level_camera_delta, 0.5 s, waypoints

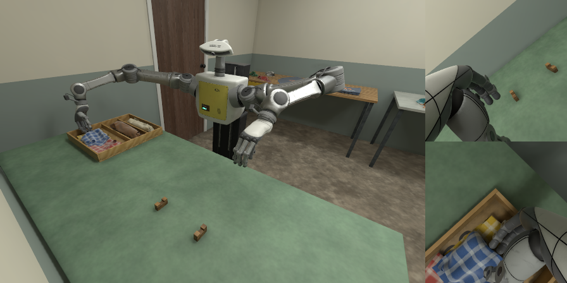R -729 523 1027, 58 70 -42, -69 70 19, 30, tips 15 28 134, 25 74 135, 7 73 135, -11 74 132. L 125 386 563, -13 98 -16, 64 20 74, 64, tips 12 -11 134, 25 -91 135, 7 -91 135, -12 -91 131. Base. Camera 1410, 1 50 87, 100 -3 0

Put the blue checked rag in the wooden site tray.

R488494509508503506501t500499499i500500500m500500500r500500500 L500500500500500500501t500500500i500500500m500500500r500500500 B500500500
